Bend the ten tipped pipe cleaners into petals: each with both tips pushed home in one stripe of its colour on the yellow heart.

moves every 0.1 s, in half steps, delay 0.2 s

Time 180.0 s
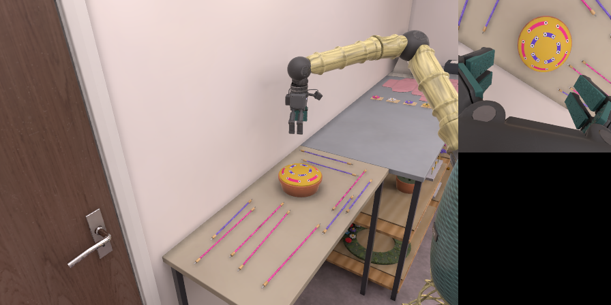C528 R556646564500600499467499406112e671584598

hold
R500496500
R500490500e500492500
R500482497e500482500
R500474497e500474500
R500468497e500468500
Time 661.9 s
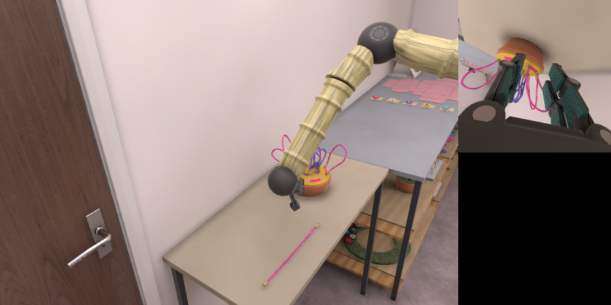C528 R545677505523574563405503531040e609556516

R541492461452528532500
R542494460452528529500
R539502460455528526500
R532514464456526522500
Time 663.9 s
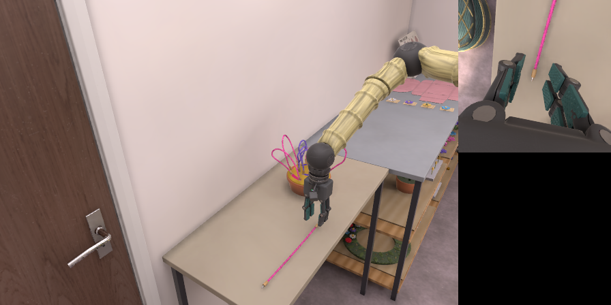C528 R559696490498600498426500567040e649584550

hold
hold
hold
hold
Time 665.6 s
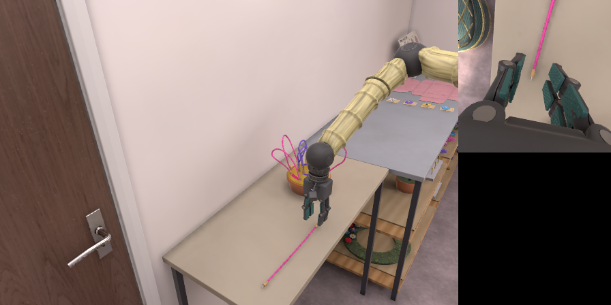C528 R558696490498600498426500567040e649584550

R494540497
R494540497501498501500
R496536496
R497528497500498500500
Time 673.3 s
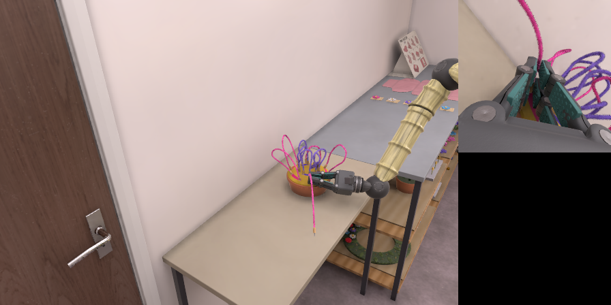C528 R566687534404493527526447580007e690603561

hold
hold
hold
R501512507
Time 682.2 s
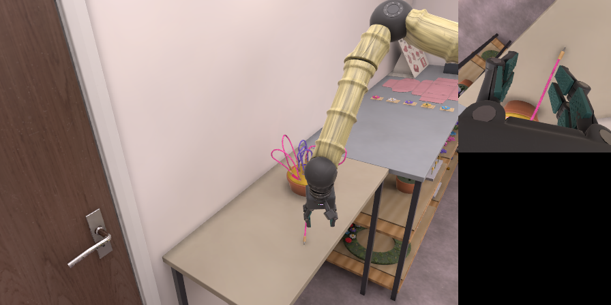C528 R557684473512594531401507515060e611545514

hold
hold
hold
hold
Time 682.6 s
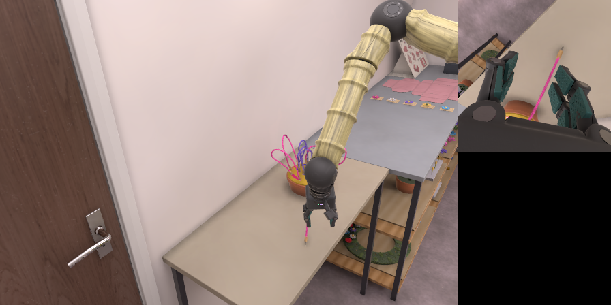C528 R557684473512594531401507515060e611545514

hold
hold
hold
hold
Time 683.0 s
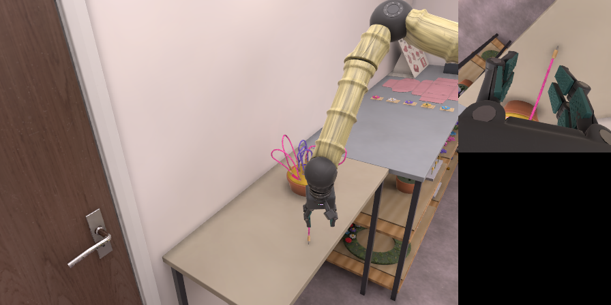C528 R557684473512594531401507515060e611545514

hold
hold
hold
hold
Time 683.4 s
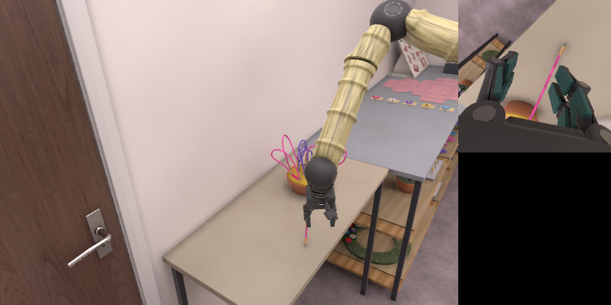C528 R557684473512594531401507515060e611545514

hold
hold
hold
hold
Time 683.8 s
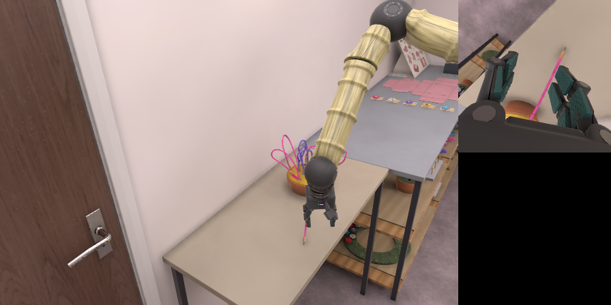C528 R557684473512594531401507515060e611545514

hold
hold
hold
hold
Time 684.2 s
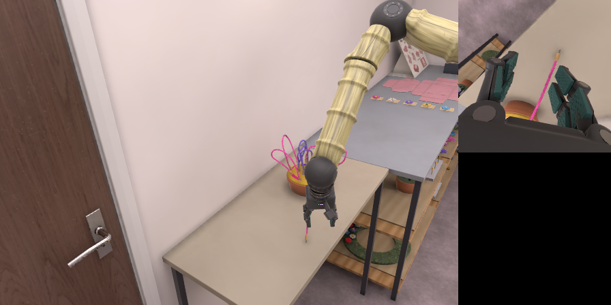C528 R557684473512594531401507515060e611545514

hold
hold
hold
hold
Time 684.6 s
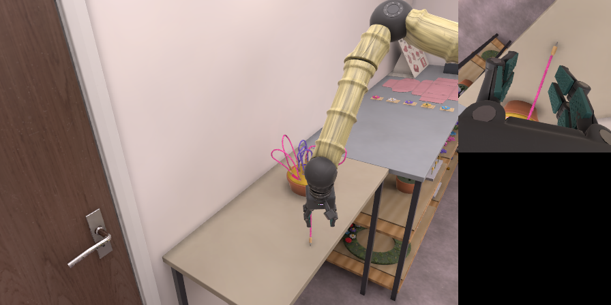C528 R557684473512594531401507515060e611545514

hold
hold
hold
hold
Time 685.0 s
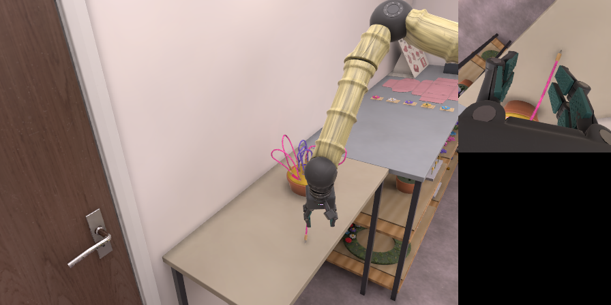C528 R557684473512594531401507515060e611545514

hold
hold
hold
hold
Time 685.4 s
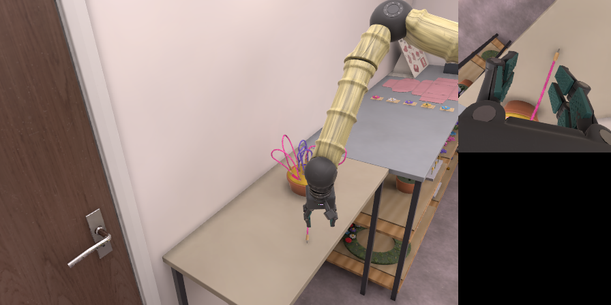C528 R557684473512594531401507515060e611545514

hold
hold
hold
hold
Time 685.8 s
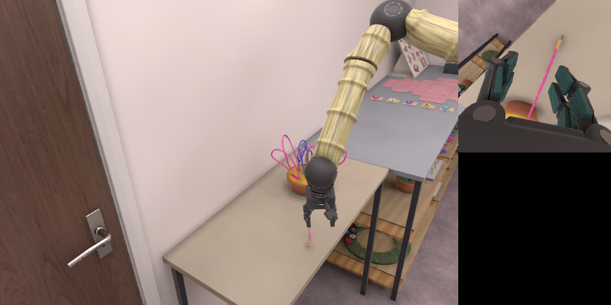C528 R557684473512594531401507515060e611545514

hold
hold
hold
hold
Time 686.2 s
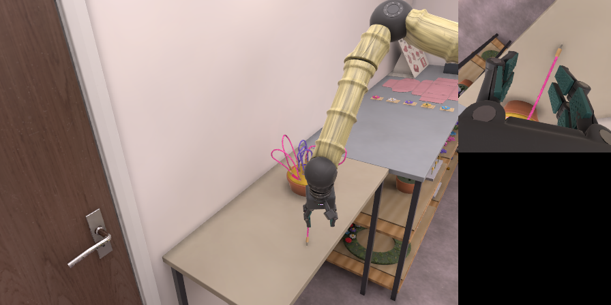C528 R557684473512594531401507515060e611545514

hold
hold
hold
hold
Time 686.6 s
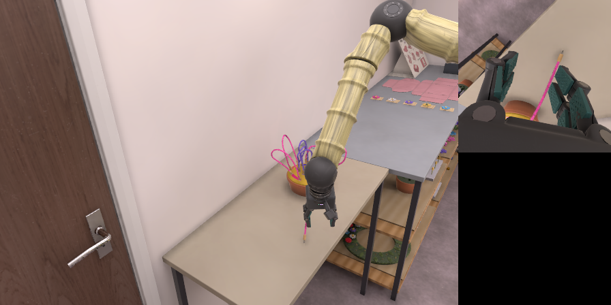C528 R557684473512594531401507515060e611545514

hold
hold
hold
hold
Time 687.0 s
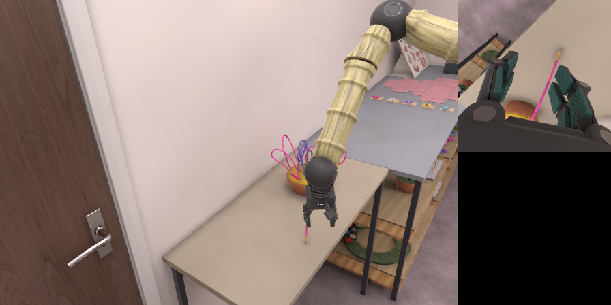C528 R557684473512594531401507515060e611545514

hold
hold
hold
hold
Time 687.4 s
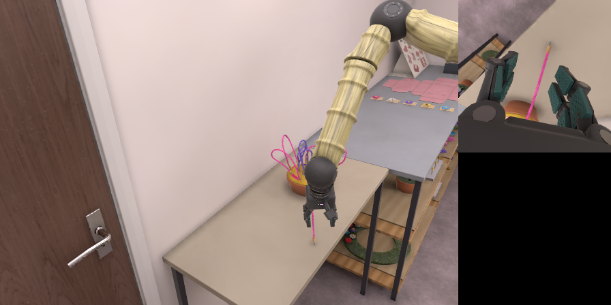C528 R557684473512594531401507515060e611545514

hold
hold
hold
hold
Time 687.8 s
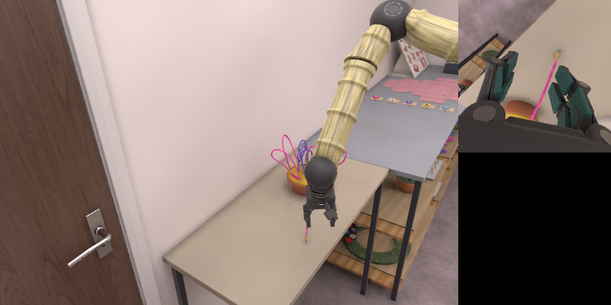C528 R557684473512594531401507515060e611545514

hold
hold
hold
hold
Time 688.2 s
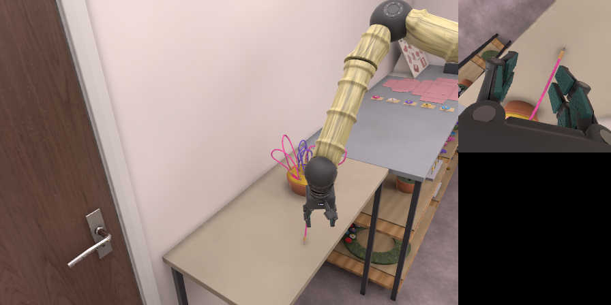C528 R557684473512594531401507515060e611545514

hold
hold
hold
R483510509494510500500
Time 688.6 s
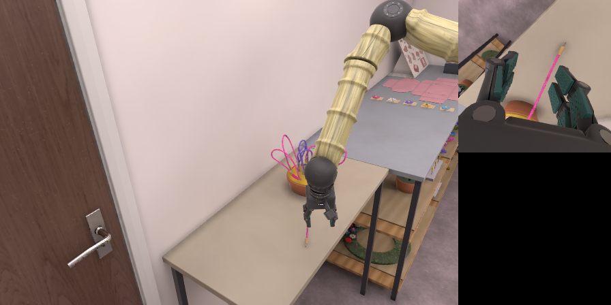C528 R557684473512594531401507515060e611545514

R466522517487520502500
R459536525483526506500
R461542526483526506496
R473546519487518504500
